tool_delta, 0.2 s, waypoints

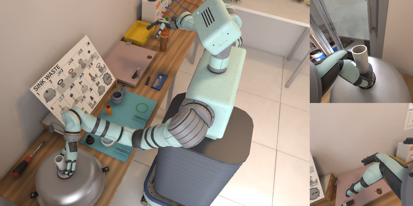R 35 782 1154, -72 58 -39, -48 0 88, 81, tips 13 -10 103, 18 89 104, 3 90 105. L -309 916 404, -48 82 -31, -55 -1 83, 57, tips 13 -5 105, 20 -74 105, 5 -74 105. Base. Camera 1839, 5 77 63, 100 -6 0

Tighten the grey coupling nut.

R500499500500500500500t500500500i500500500 L499501499503500499500t500500500i500499500m500500500 B500500500
